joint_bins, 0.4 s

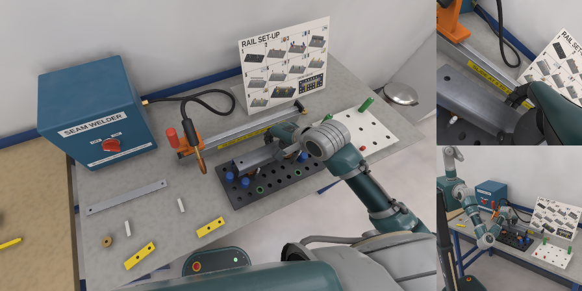R joints -12 46 0 128 38 -69 13, 413 -245 133, 0 -1 -100, 97 26 0, 43, tips 14 18 124, 24 76 126, 6 76 126, -10 43 56, -22 42 51. Torso joints 846. Base. Head -9 59. Camera 120 -16 701, 50 -7 -86, -15 -99 0

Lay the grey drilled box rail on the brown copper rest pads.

127 127 127 126 126 131 127 76 129 128 129 128 128 128 128 128 128 128 128 128 128 128 128 128 128 128 128 128 128
